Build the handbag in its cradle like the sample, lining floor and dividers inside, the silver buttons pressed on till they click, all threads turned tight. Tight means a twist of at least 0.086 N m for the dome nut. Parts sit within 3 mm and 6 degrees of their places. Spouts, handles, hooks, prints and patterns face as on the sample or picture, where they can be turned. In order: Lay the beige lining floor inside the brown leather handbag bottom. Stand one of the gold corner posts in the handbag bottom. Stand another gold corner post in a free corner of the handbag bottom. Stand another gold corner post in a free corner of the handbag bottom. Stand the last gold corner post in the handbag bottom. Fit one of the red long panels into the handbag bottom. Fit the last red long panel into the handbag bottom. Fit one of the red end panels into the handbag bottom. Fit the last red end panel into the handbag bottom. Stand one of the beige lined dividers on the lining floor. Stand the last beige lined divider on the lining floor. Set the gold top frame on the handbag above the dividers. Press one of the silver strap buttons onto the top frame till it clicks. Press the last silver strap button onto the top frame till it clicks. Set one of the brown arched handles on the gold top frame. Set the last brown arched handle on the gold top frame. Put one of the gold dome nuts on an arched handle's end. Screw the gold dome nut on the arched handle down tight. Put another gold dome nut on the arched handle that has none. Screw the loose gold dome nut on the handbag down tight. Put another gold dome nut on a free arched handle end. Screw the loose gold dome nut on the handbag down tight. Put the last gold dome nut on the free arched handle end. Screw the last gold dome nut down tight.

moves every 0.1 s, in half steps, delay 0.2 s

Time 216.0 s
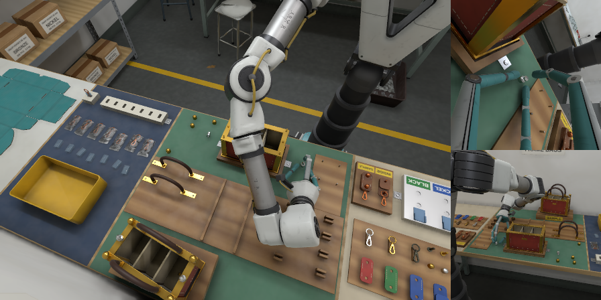C558 R557679346527550582590457497027t500480699i517510700m483510700e509600360

R505484513441500520500
R506482517423500525500
R509480519414500529500
R509480522408500530500
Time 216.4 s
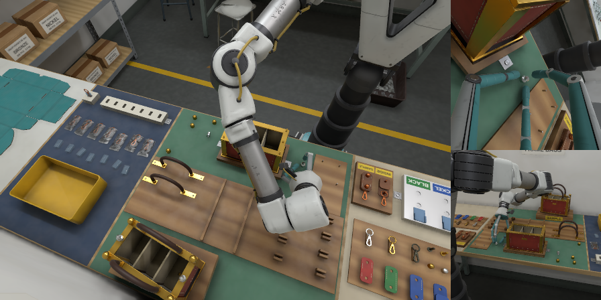C558 R557679346522569569593465506027t500480699i517510699m483510700e501594364

R512482525409500528500
R514486526416500524500
R517490523427498520500
R513494515452500513500
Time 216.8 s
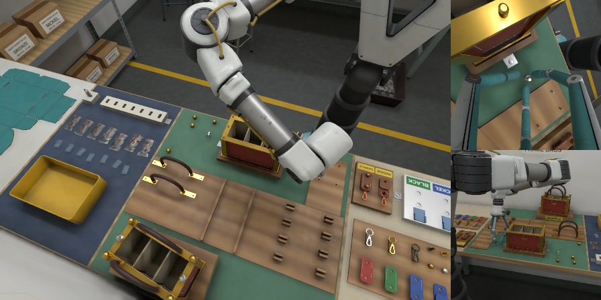C558 R557679347507596527598488518027t500480699i517510699m483510700e486579375

R509496508473500508500
hold
hold
hold
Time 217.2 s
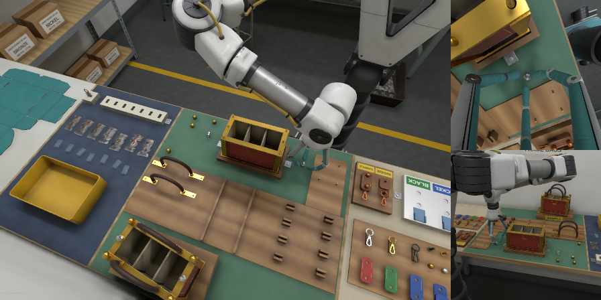C558 R558678347500600500598500520027t500480699i517510699m483510700e483573380

hold
R506506503
R507512507t500502500i498499500m502498500
R507512507501500499500t500504500i496498500m504497500
Rt500504500i496498500m504498500
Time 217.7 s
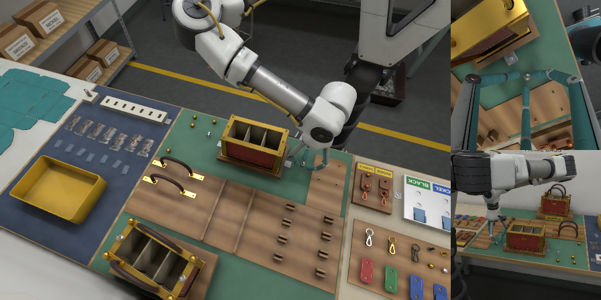C558 R558679347500600500598500520027t500480699i517510699m483510700e483573380

Rt500504500i496498500m505498500
Rt500504500i496498500m505498500
Rt500504500i496498500m504497500
Rt500504500i496498500m504497500
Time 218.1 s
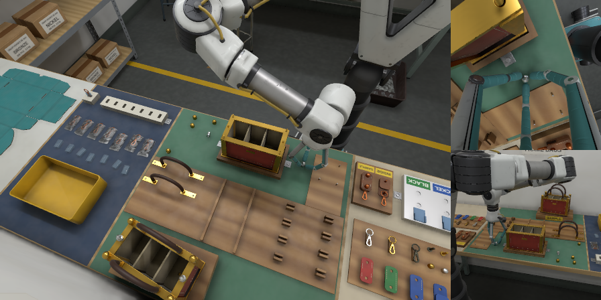C558 R559680348500600500598500520014t500486699i511507699m489507700e483575380

Rt500504500i496497500m504497500
Rt500500501i500499500m501499500
Rt500504498i495497497m506497497
Rt500508496i489494495m511494495
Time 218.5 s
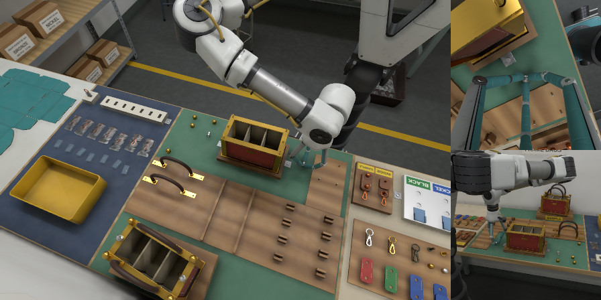C558 R559680348500600500598500520008t500489700i509505700m491505700e483575380

Rt500511495i486492494m514492493
Rm513492494
Rt500509497
hold
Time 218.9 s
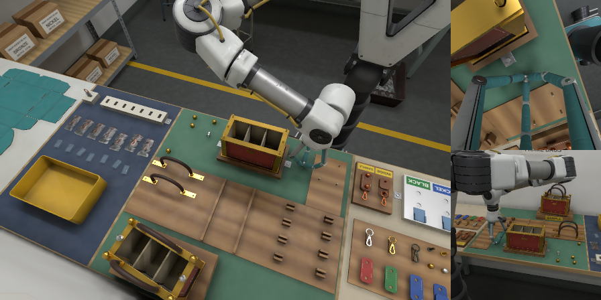C558 R558680348500600500598500520006t500490698i508505699m493504699e483575380

hold
R500480500499504501500
R499460501499510501500e491474510
R493428502500520500500e483456522
R487404505500528500500
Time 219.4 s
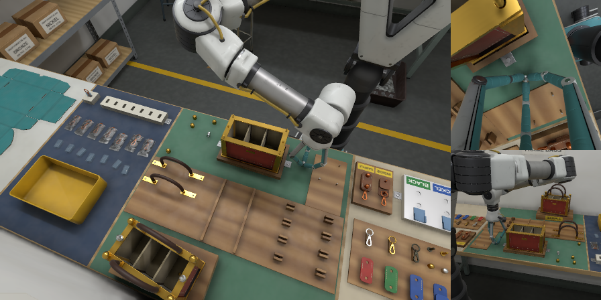C558 R558678348500600500598500518006t500490698i508505699m493504699e482573380

R482382505500538500500
R476370508501544501500
R465368511501548501500e467430565
R452380513501548501500
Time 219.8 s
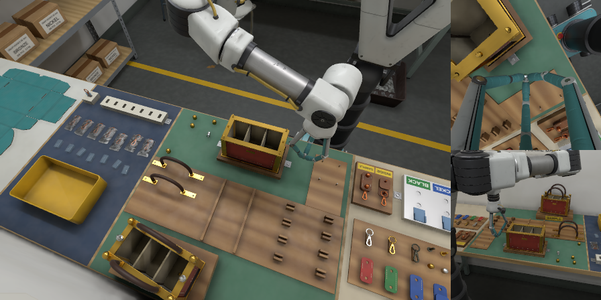C558 R555662349500600500600500500006t500490698i508505699m493504699e479564385

R433414517500544500500
R419454521500540500500
R423488519500532500500
R440506515501524501500
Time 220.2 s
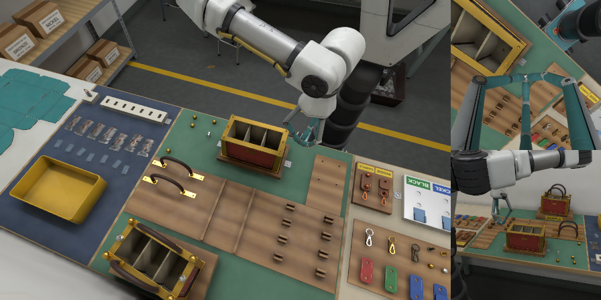C558 R547647350500600500598500478006t500490698i508505699m493504699e475557394

R468508508
R487506502
hold
hold
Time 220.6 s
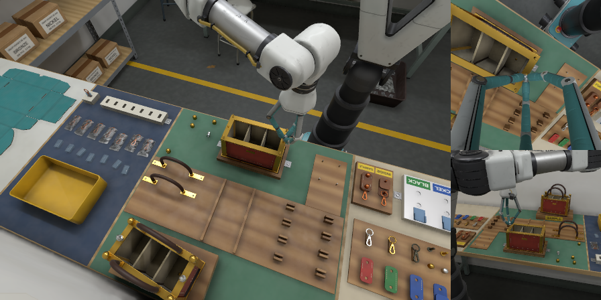C558 R538647353500600500594500465006t500490698i508505699m493504699e471557407

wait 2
R501500501
R501504501
R501508501
R501512501
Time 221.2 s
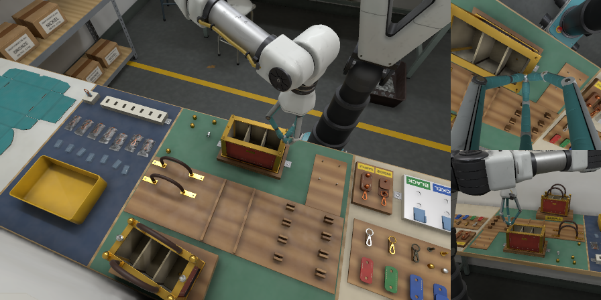C558 R537647353499600501594501465006t500490698i508505699m493504699e471558407

R503512500
R504512501
hold
hold
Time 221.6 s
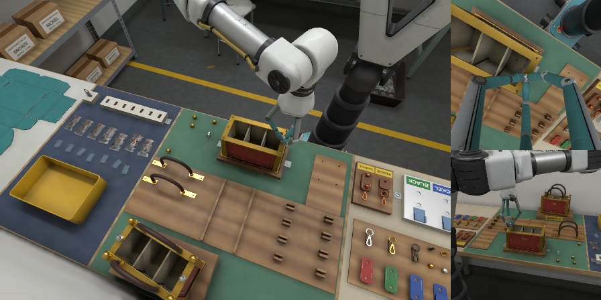C558 R537649353500600500594501465006t500490698i508505699m493504699e471559407

hold
R501504501t500511496i483491493m516490493
R501506501t500520492i473485486m526484486
R501510501t500524490i468482483m531481483
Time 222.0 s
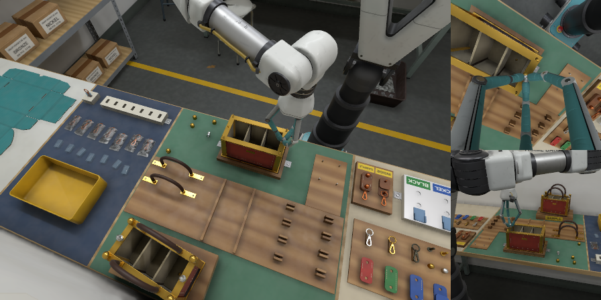C558 R537650353500600500594501465005t500490698i508505699m493504699e471559407

R501514501m531481483
R501516501500500500500i469482483
R501518501m531482483
R501518501
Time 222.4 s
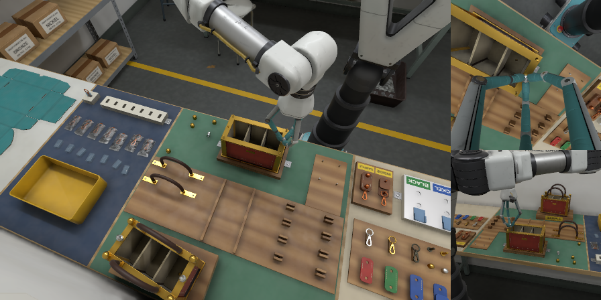C558 R537650353500600500594500465004t500491698i507504698m493503698e471559407

hold
R501518501
hold
hold
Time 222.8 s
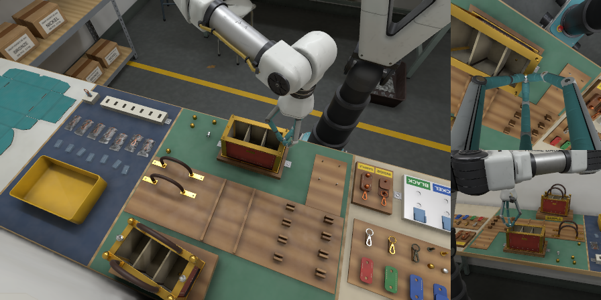C558 R538651353500600500594500465003t500492697i506504698m493503698e471560407

hold
R501510501t500522491i472483486m529484485e497500506
R501504501t500520492i474484487m527485487e499496504
R501498501t500519493i475485488m526485488
R501494501t500514495i481489492m519489492
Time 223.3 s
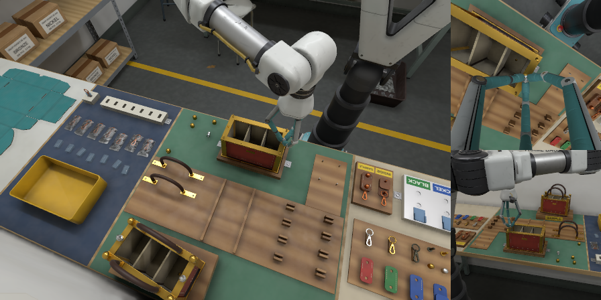C558 R537651353500600500594500465003t500491698i507504698m493503698e471559407

Rt500505498i493496497m507496497
R503494503t500500499i500500499m500500499
Rt500499500i501500500m499500500
Rt500499500i501500500m499500500
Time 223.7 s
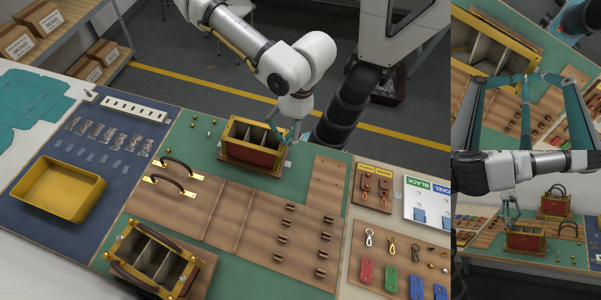C558 R537650353500600500594500465005t500491698i507505699m493504699e471559407

Rt500498500i501500500m499500500
Rt500497499i502501499m498501499
R503498500
Rt500501500
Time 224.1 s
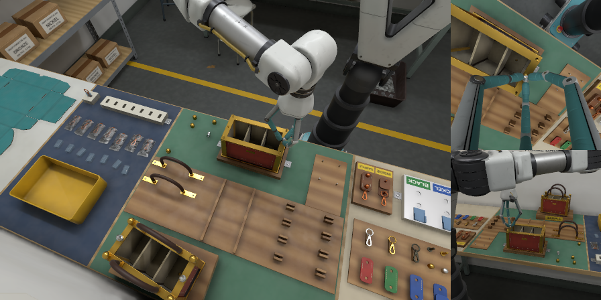C558 R537650353500600500594500465011t500487698i510506698m490505699e471558407

Rt500499501i503501501m497502501
Rt500498501
Rt500497501i503501501
Rt500498501i502501501m499501501
hold
Rm499501500
hold
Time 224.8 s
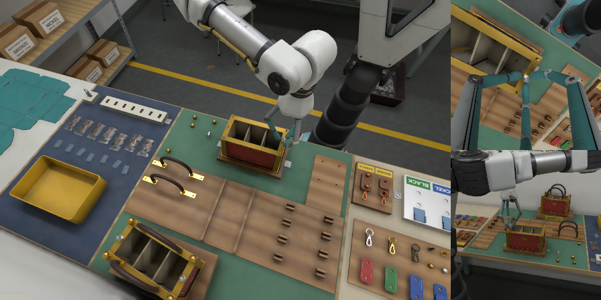C558 R537650353500600500594500465021t500484699i514508699m485509699e471558407

hold
R500482503500498500500
R495464506500496500500
R471450517500490500500
R443446532500484500500t500496500i503502500m497501500
R414454546500478500500m497502500
R395462558500476500500e487500659
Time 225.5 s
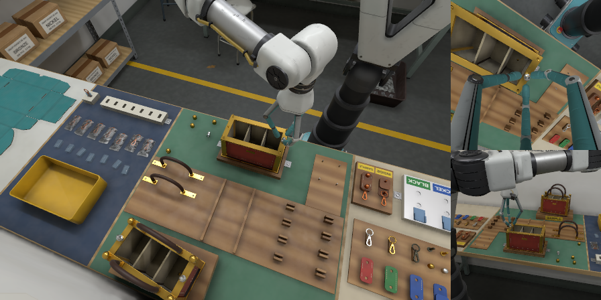C558 R536646353500600500594500467021t500484699i514508699m485509699e470557410

R384472565500476500500
R378478568500476500500
R378486568501476501500
R378494568501474501500
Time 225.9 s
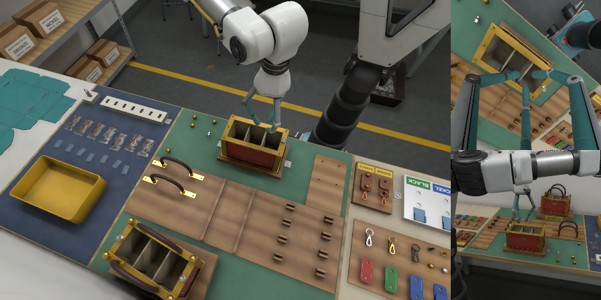C558 R518639363500600500598500481028t500480699i517510699m482510699e468557438

R382514563500474503500
R388538560500472503500
R403570552500472503500
R418594545501472501500
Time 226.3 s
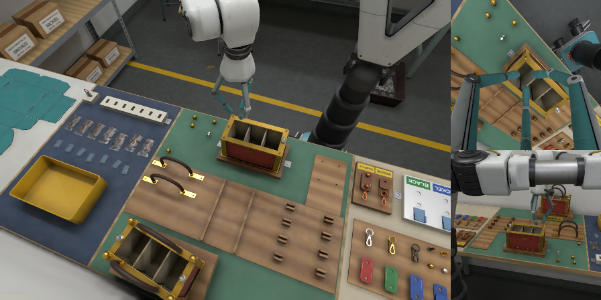C558 R498639373500600500600500494028t500480699i517510699m482511699e472562459

R434614537501474501500
R445622531500476503500
R453620528499478501500
R460610526499480501500
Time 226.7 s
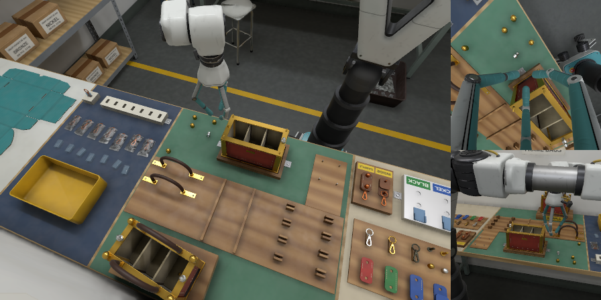C558 R485655380501600501600499509028t500480699i517510699m482511699e475566467

R467590521499482501500
R475568515499486501500
R486540509
hold
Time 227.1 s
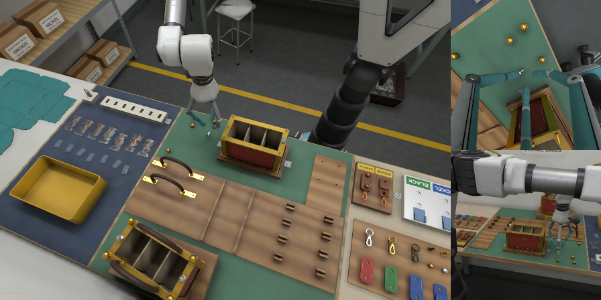C558 R479670384500600500598500519028t500480699i517510699m482511699e475567467

hold
hold
hold
R504502498500496500500
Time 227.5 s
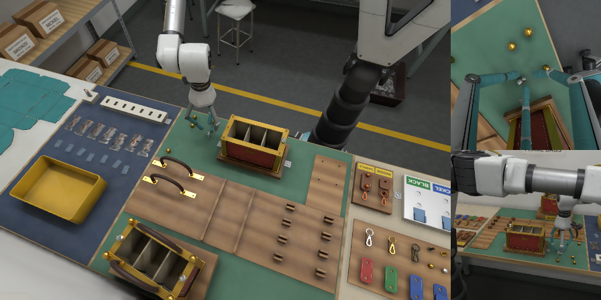C558 R476676385500600500597500523028t500480699i517510699m482511699e475568467

R507506495500490500500
R508514491500484500500
R509520490500482500500
R508526491500486500500e489498479
R507526495
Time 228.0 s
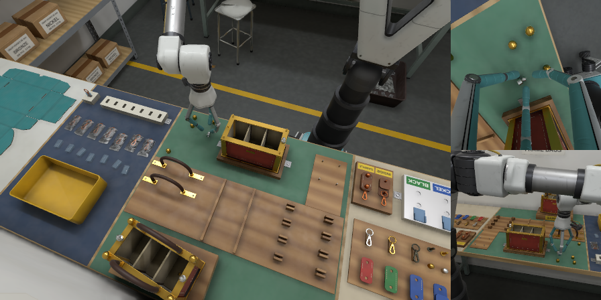C558 R477677384500600500596500527028t500480699i517510699m482511699e474568465

R504518498
hold
hold
Rt500502500i498498500m502499500
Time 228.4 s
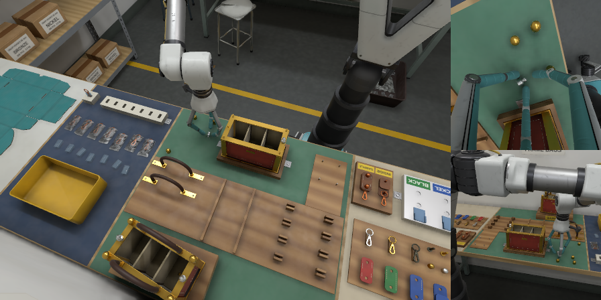C558 R478681383500600500595500533028t500480699i517510699m482511699e473568462

Rt500504500i496498500m504498500
Rm504498500
Rt500504500i496498500m504497500
Rt500504500i496497500m504497500
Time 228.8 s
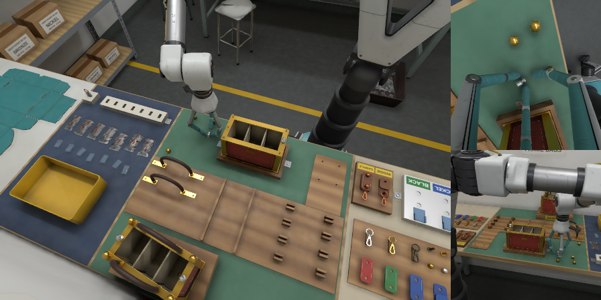C558 R478682383500600500595500533022t500483699i515509699m485509699e473568462

Rt500504500m504498500
Rt500504500i496497500m504498500
Rt500504500i496498500m504498500
Rt500499500i496498500m500499500
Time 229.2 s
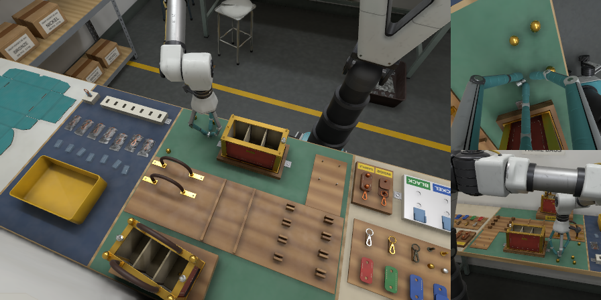C558 R478682383500600500595500533014t500487699i512507699m489506699e473568462

Ri496498500
Ri496498500
Ri496498500
Rt500501500i499499500m502499500
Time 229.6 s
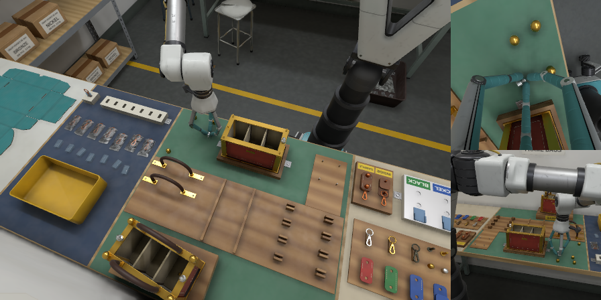C558 R478682383500600500595500533010t500487699i507504699m490506700e473568462

Rt500504499i495497498m506497498
hold
Rt500504499i495497498m505497498
hold
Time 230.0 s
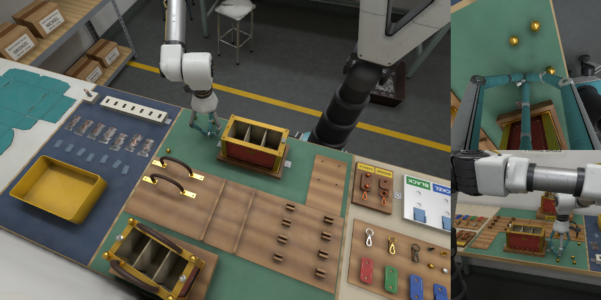C558 R478682383500600500595500533008t500487699i506503700m490506700e473568462

hold
R503490500500504497500m505496498
R501480499500512492500
R499476499502528480500
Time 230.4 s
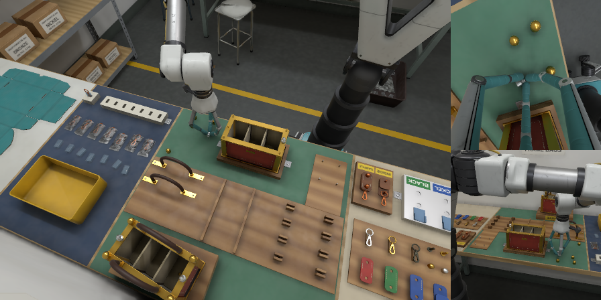C558 R478682383500600500595500533007t500488699i505503699m491506699e473568462

R496478502506544467500
R494482503509556457500
R494484503512564451500
R496486502516566450500
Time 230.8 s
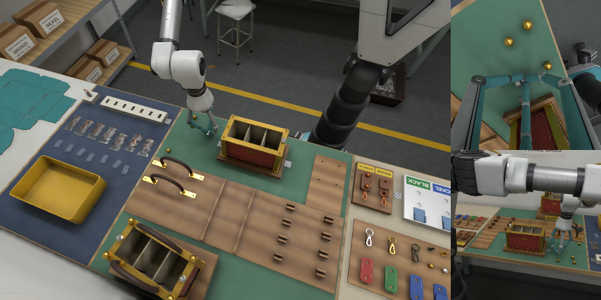C558 R478679383512599501598488517005t500488699i504502699m491505699e473568463

R497488503520566448500
R497490503526564448500
R496494504532564448500m503496499
R497496503536560449500
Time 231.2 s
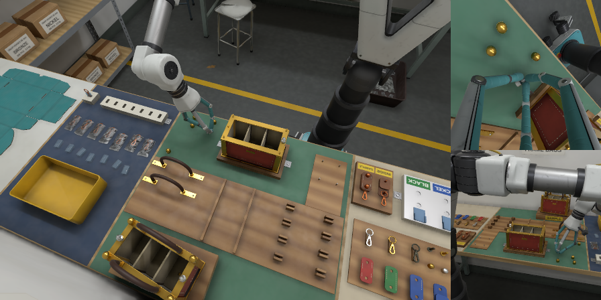C558 R479677384539592501590462480005t500488699i504502699m491505699e473569461

R499500504539558449500
R502504504543554450500e485534424
R503508506546550450500t500504499i498499499m504496498
R503510506546544453500e495558425
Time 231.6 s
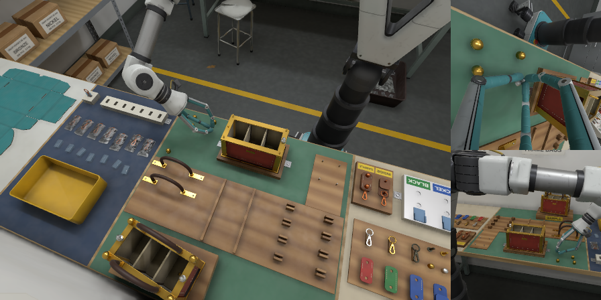C558 R480675384564577500564447445005t500488699i504502699m490505699e471572453

R503510506543536458500
R506510505537528466500
R506508505526518475500
R506504503516510485500
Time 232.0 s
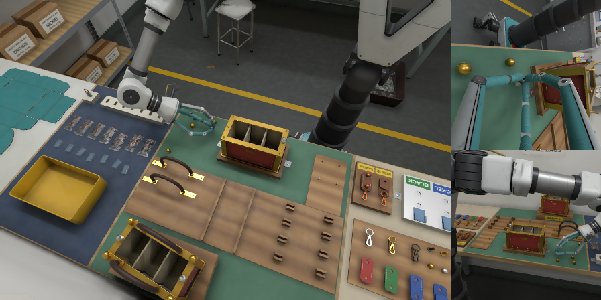C558 R481676385582558500534451419005t500488699i504502699m491505699e470579442

hold
hold
hold
hold
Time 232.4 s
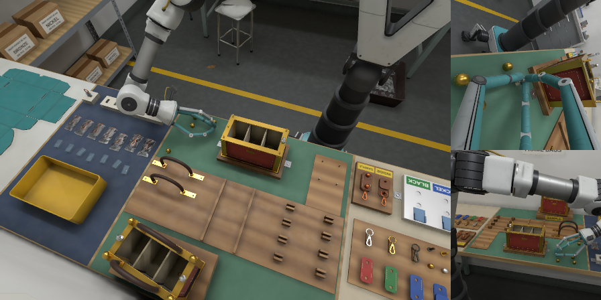C558 R481677386587550499524457413005t500488699i504502699m491505699e470584437

R501502501500502500500i499499500m503497499
R501506501t500503499i500499500
R500510503
R499510501t500502499m502497499
R496508502
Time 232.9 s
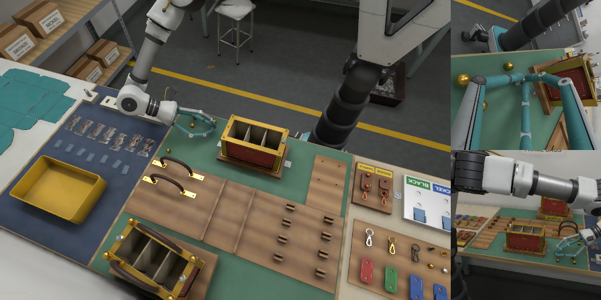C558 R481678386587550499524457413006t500488699i504502699m490505699e470585436

R493506502i499500499m502497499
R490504502
R487504502m501498499
R487502502
